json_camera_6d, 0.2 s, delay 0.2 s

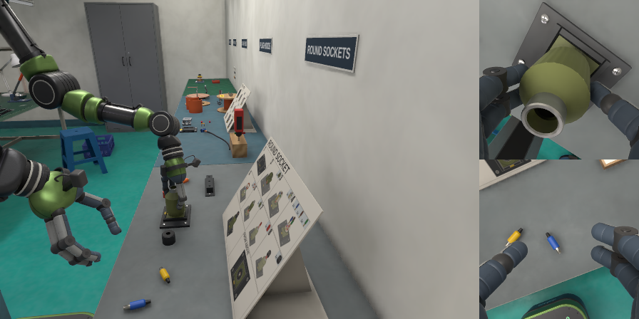R -250 149 545, 57 78 26, -19 43 -88, 58, tips 0 -38 145, 12 37 147, -12 37 147. L -202 124 941, -11 85 52, 55 49 -68, 51, tips 0 33 145, 12 -35 146, -12 -34 146. Base. Camera 531, 0 -93 -37
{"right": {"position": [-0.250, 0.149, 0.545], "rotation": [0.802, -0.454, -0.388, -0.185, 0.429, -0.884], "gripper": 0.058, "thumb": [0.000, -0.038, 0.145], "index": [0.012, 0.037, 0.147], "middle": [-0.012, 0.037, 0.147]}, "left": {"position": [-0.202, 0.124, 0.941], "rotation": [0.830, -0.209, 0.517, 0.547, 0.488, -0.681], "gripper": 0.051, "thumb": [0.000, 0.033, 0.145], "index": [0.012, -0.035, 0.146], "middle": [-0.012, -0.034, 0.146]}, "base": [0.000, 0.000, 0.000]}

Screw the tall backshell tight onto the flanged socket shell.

{"right": {"position": [-0.250, 0.148, 0.545], "rotation": [0.803, -0.453, -0.387, -0.186, 0.428, -0.885], "gripper": 0.058, "thumb": [0.000, -0.038, 0.145], "index": [0.012, 0.038, 0.147], "middle": [-0.012, 0.037, 0.147]}, "left": {"position": [-0.204, 0.124, 0.941], "rotation": [0.922, 0.148, -0.358, -0.380, 0.522, -0.764], "gripper": 0.036, "thumb": [0.000, 0.009, 0.138], "index": [0.012, -0.015, 0.142], "middle": [-0.012, -0.014, 0.142]}, "base": [0.000, 0.000, 0.000]}
